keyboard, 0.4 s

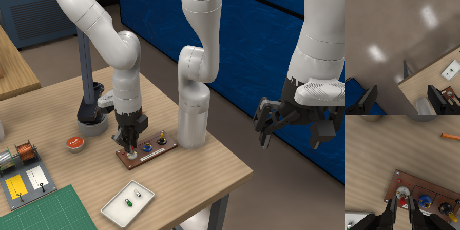R -110 685 696, -1 100 0, 55 0 84, 20. L 225 418 437, 0 100 0, -100 0 -1, 85. Camera 748, 1 64 77, 100 -2 0

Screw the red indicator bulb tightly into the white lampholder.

R> f1 s1 q29
